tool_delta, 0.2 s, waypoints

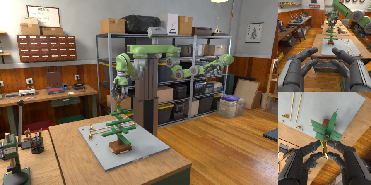R -134 358 1216, -12 99 -3, 84 9 -54, 12, tips 18 -15 146, 18 14 147, -18 14 147, -18 -14 146. L 546 233 1490, -78 39 -49, -53 0 85, 38, tips 18 27 147, 18 -27 147, -18 -27 147, -18 27 147. Base. Camera 749, 0 25 97, 100 0 0

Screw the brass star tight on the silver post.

R500500500500500552499t500500500i500499500m500499499r500500500 L500500500500500500501t500500500i500500500m500500500r500499500 B500500500
